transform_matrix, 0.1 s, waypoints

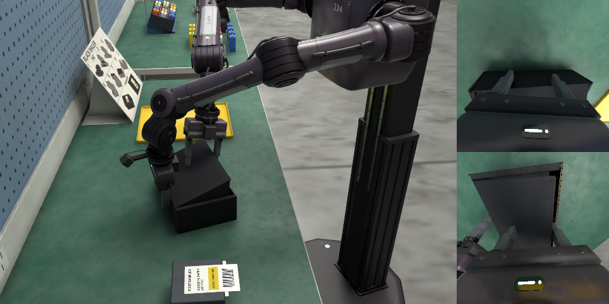R 497 -22 111, 21 17 -96, -98 0 -21, 70. L 625 21 68, 1 -21 -98, 0 -98 21, 80. Base. Camera 792 1043 806, -28 -81 -52, -94 34 -1
right matrix: 0.041 -0.978 0.205 0.497 -0.985 -0.005 0.172 -0.022 -0.168 -0.209 -0.963 0.111; gripper: 0.070
left matrix: 1.000 -0.004 0.008 0.625 -0.002 -0.979 -0.205 0.021 0.008 0.205 -0.979 0.068; gripper: 0.080
base: 0.000 0.000 0.000

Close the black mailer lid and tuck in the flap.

right matrix: 0.006 -1.000 0.030 0.484 -0.985 -0.001 0.173 -0.023 -0.173 -0.031 -0.984 0.111; gripper: 0.069
left matrix: 1.000 -0.026 -0.007 0.633 -0.027 -0.976 -0.215 0.021 -0.002 0.215 -0.977 0.075
base: 0.000 -0.001 0.000
